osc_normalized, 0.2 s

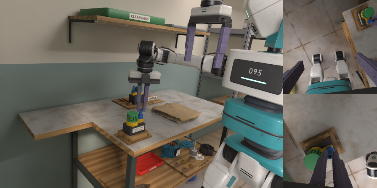R 452 -278 127, 0 0 -100, -95 33 0, 13. L 369 -51 372, 0 0 -100, 0 -100 0, 128. Base. Camera 862 453 431, -47 -84 -27, -88 46 9

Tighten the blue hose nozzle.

[-0.004, -0.005, 0.000, -0.001, 0.000, -0.660, 1.00, 0.000, 0.000, 0.000, 0.000, 0.000, 0.000, -1.00, 0.000, 0.000, 0.000]
